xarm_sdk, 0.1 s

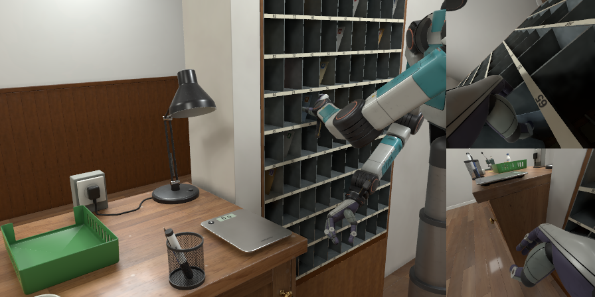R 264 -56 814, -10 67 -73, 99 0 -14, 30, tips 15 25 122, 21 70 123, 4 71 122, -12 71 120, -28 72 108. L 357 -439 1182, 65 -76 0, 76 65 0, 26, tips 15 -16 122, 21 -57 121, 4 -56 123, -13 -56 120, -28 -83 106. Camera 467 1091 1407, 15 -96 -25, -99 -14 -3
right.set_servo_cartesian([264.0, -55.7, 813.6, -169.0, -41.7, 82.4])
right.set_gripper_position(275)
right.move_thumb(14.8, 25.1, 121.7)
right.move_index(21.2, 69.8, 122.6)
right.move_middle(3.9, 70.5, 122.3)
right.move_ring(-12.4, 71.1, 119.8)
right.move_little(-27.7, 72.3, 107.8)
left.set_servo_cartesian([356.8, -439.0, 1181.7, 36.9, 89.8, -12.4])
left.set_gripper_position(236)
left.move_thumb(15.3, -15.6, 121.7)
left.move_index(21.0, -56.6, 121.5)
left.move_middle(4.1, -56.3, 122.8)
left.move_ring(-12.6, -55.6, 120.4)
left.move_little(-27.6, -83.0, 106.1)

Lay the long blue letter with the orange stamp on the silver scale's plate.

right.set_servo_cartesian([264.1, -55.4, 813.5, -169.0, -41.7, 82.3])
right.set_gripper_position(277)
right.move_thumb(14.7, 25.5, 121.8)
right.move_index(21.2, 70.0, 122.5)
right.move_middle(3.9, 70.6, 122.3)
right.move_ring(-12.4, 71.0, 119.8)
right.move_little(-27.7, 72.5, 107.6)
left.set_servo_cartesian([356.3, -437.4, 1184.3, 8.8, 89.7, -40.5])
left.set_gripper_position(237)
left.move_thumb(15.2, -15.5, 121.7)
left.move_index(21.0, -55.6, 121.5)
left.move_middle(4.1, -55.8, 122.3)
left.move_ring(-12.3, -54.3, 119.9)
left.move_little(-27.3, -83.1, 106.3)
